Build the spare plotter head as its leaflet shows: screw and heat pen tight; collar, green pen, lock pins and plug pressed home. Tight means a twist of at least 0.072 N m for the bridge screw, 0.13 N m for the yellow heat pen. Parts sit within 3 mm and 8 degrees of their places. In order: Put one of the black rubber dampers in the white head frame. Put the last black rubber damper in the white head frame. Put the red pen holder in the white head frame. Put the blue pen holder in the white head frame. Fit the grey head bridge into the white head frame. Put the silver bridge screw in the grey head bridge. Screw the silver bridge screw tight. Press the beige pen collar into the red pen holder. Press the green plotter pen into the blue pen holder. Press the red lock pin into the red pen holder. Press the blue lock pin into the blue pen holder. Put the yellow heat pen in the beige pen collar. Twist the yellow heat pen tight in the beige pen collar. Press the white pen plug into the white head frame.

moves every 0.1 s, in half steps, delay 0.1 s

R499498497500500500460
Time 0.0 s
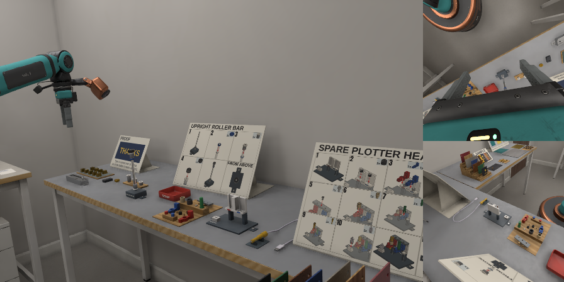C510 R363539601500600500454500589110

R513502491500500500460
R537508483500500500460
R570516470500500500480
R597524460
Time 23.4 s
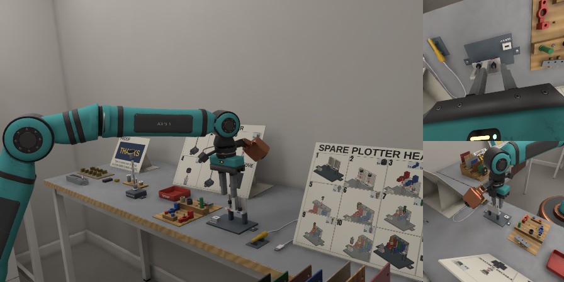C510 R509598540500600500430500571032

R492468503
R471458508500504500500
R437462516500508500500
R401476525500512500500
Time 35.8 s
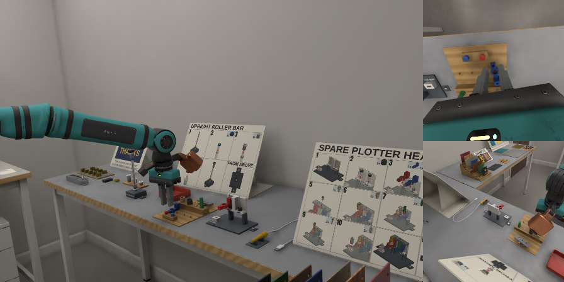C510 R454613569500600500420500560022

hold
R498500499
hold
hold
hold
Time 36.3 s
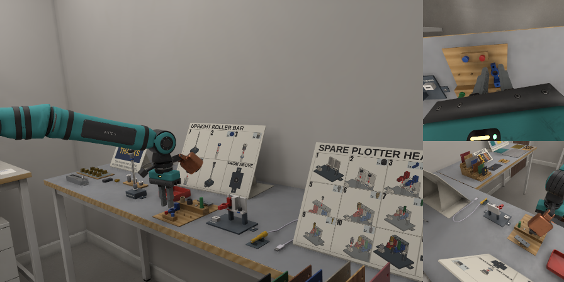C510 R454614569500600500420500560022

hold
hold
R499496497
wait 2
R501508498
R501520498
R499530497
R499530497
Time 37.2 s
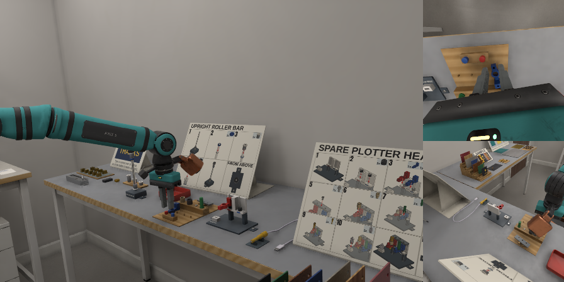C510 R454617569500600500420500560022

R497524496
R499518497
hold
hold
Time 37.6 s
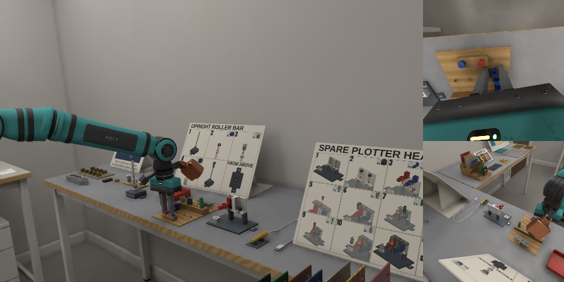C510 R454620568500600500420500560022

hold
R498498499
hold
R498498499500500500478
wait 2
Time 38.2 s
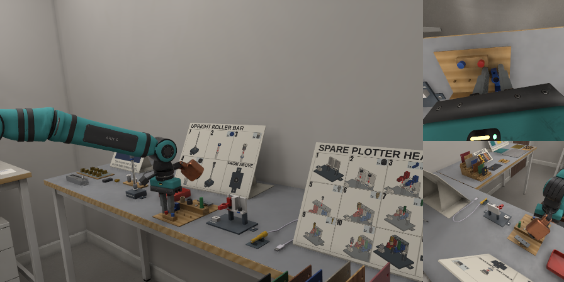C510 R454621568500600500420500560012

hold
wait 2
R498478499
R498452499
R500416500
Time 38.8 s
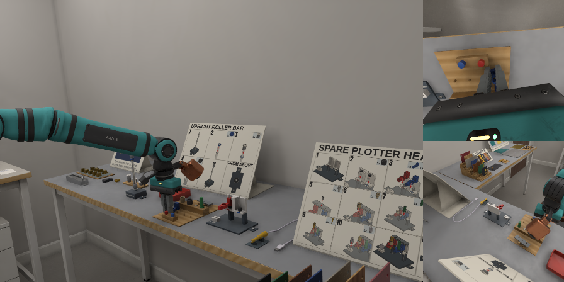C510 R454619568500600500420500560011

R501392498
R512380490
R527384477
R553410455500504500500
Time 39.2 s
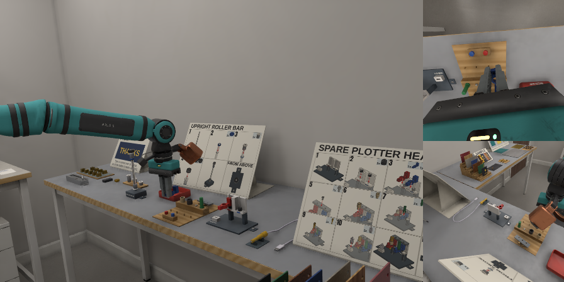C510 R455602568500600500420500560011

R576440435500508500500
R594470421500510500500
R601488416498510499500
R602496414498510499500
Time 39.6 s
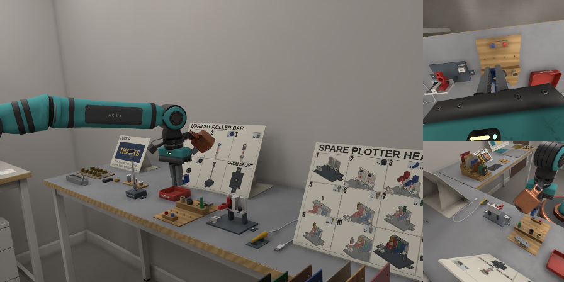C510 R468592557500600501422499563011

R601498416498508499500
R601498416498508499500
R597498418498508499500
R591498422499508497500
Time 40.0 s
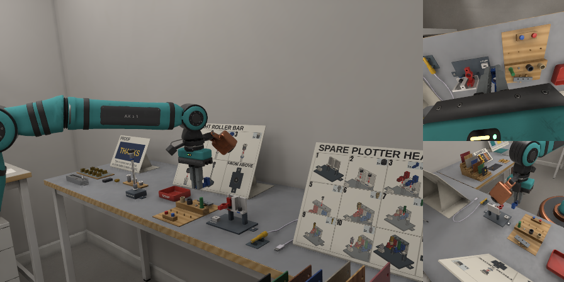C510 R486592543500600500426500567011

R583498429501508498500
R572498439501506498500
R563500448500506500500
R552502456498506499500
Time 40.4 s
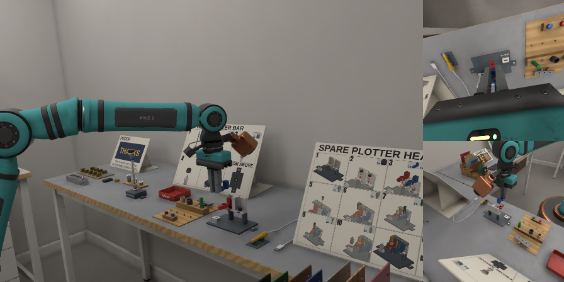C510 R500592531500600501429499570011

R542506465
R528508474
R516512485
R507512495
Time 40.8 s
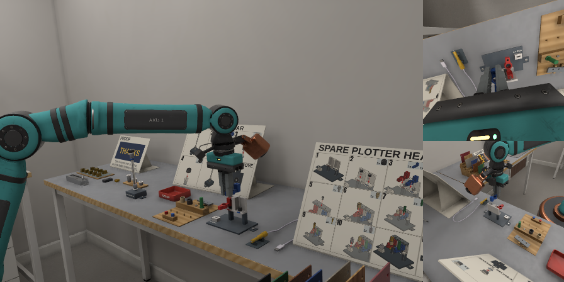C510 R507593525500600500430500572011

R501508498
R498504499
hold
hold
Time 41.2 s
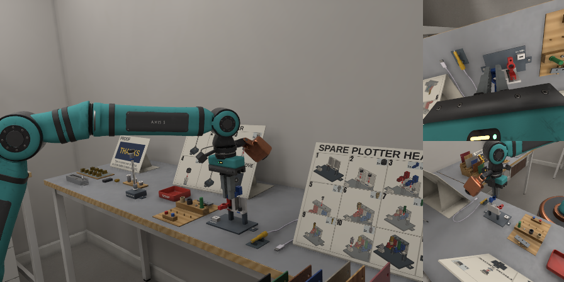C510 R508595524500600500430500572011

R497498501
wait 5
R496498503
hold
hold
hold
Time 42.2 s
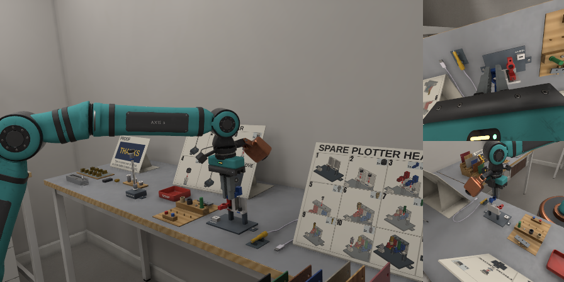C510 R508595525500600500430500572011

R496500498500502500500
R496502498
R496504498
R497504501500502500500
R497504501
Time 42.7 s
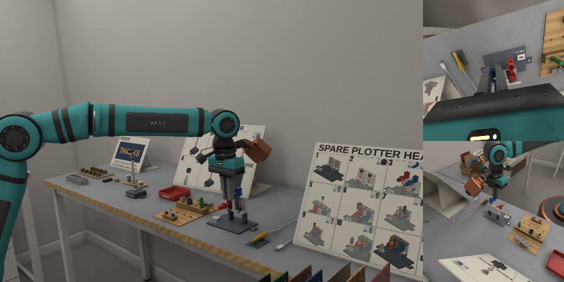C510 R507596524500600500431500572011

R497504501
R497506501
R497506501
hold
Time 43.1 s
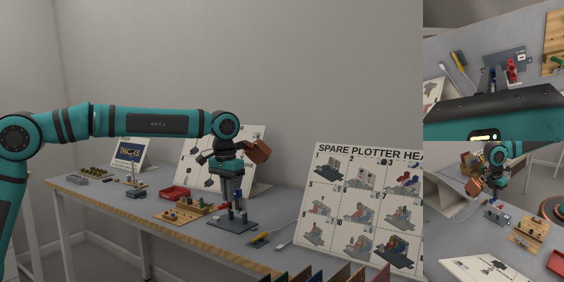C510 R507598525500600500431500573011

hold
R498498499
hold
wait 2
R497510501
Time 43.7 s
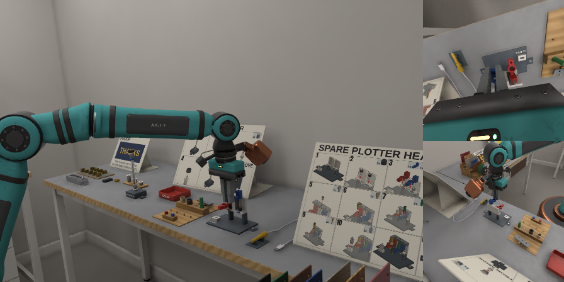C510 R508598525500600500431500573011

R497522501
R497532501
R497534501
R497528501
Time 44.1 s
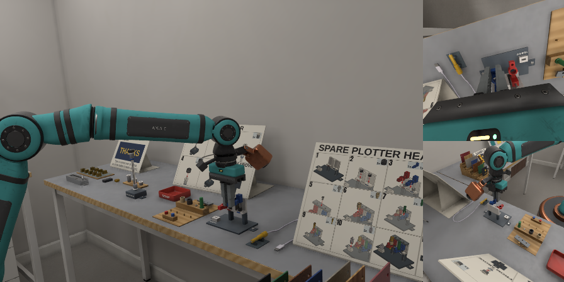C510 R507602525500600500431500573011

R498520499
hold
hold
hold
